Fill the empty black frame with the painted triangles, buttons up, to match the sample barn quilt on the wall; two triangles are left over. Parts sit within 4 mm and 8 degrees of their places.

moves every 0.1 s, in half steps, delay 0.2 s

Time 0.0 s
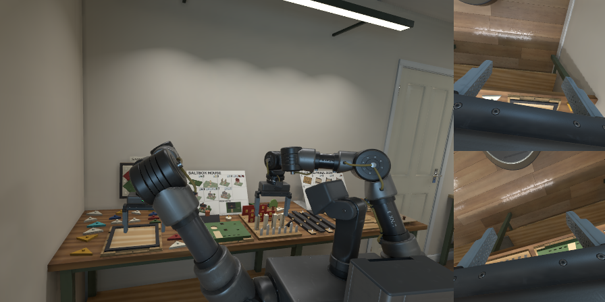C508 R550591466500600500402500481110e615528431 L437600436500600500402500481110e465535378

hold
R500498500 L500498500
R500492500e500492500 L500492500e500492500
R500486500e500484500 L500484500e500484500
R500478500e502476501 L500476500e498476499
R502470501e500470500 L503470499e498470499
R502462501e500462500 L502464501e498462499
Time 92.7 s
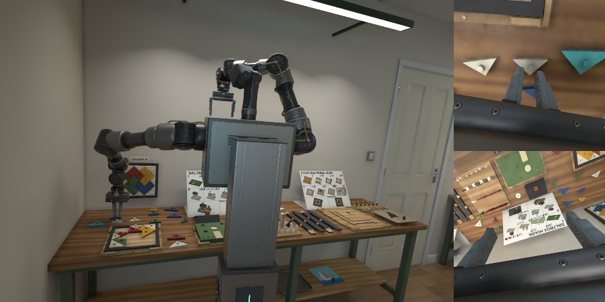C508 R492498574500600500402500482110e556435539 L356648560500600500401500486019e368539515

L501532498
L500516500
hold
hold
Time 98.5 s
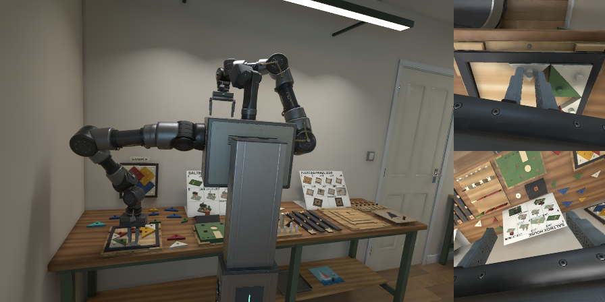C508 R492498574500600500402500482110e556435539 L402647502500600500400500492020e364531479

L471482581500540500500
L461486609500554500500
L452488630499562502500
L450492637499568502500
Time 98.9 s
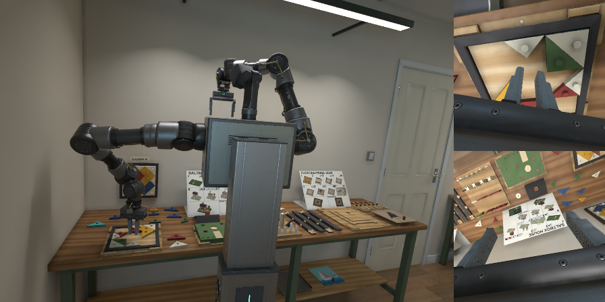C508 R492498574500600500402500482110e556435539 L397644515501600500401500516020e363532483

L449496641499570502500e506522590
L448502637500568500500e510516596
L447506638500568500500
L452510631500564500500
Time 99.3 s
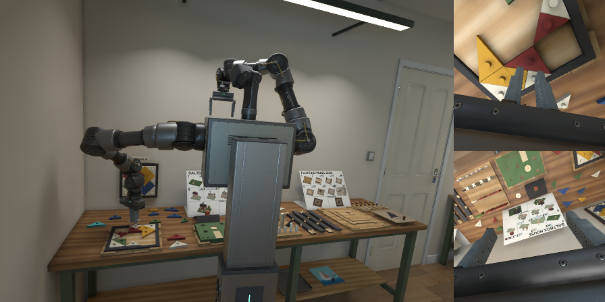C508 R492498574500600500402500482110e556435538 L387643542500600500419501558020e364536499

L459512615501558503500
L468512588501544503500
L478514558501530503500
L488524530502516501500
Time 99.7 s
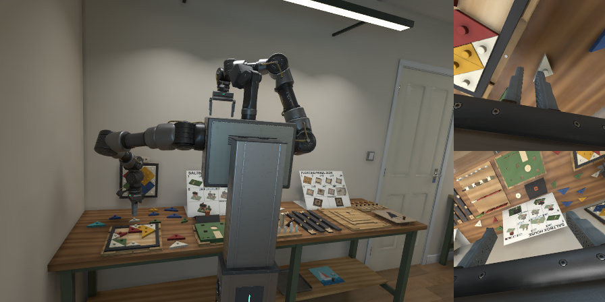C508 R492498574500600500402500482110e556435539 L379645565500600499447501585020e368539517

L495540509
L499546502
L501540498
L500526500
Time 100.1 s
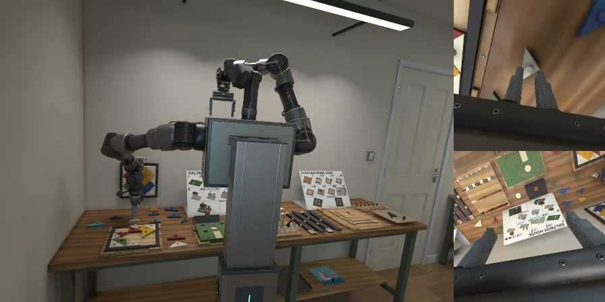C508 R492498574500600500402500482110e556435539 L377652568500600500453500588020e371543521

L500512500
hold
hold
hold
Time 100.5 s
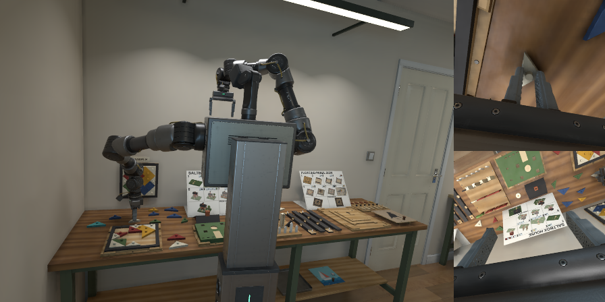C508 R492498574500600500402500482110e556435539 L377655569500600500453500588019e372545522

L500500500500500500480
hold
hold
hold
L501496498
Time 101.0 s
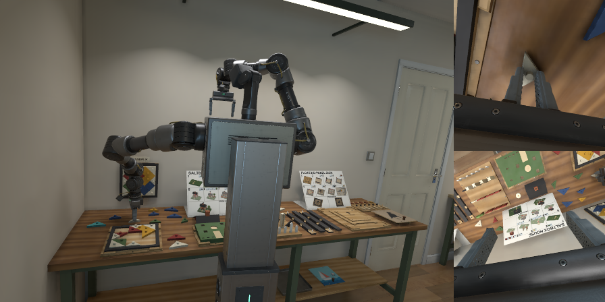C508 R492498574500600500402500482110e556435539 L377655569500600500453500588011e372545522

L500484500
L503466499500498500500
L512444489500488500500
L526432473500476500500
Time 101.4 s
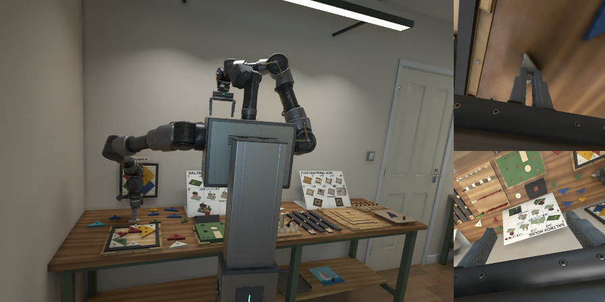C508 R492498574500600500402500482110e556435539 L377653568500600500453500588010e371544521

L547444448500452500500e479468455
L568464428500432500500
L587482409498414499500
L597490400499404497500
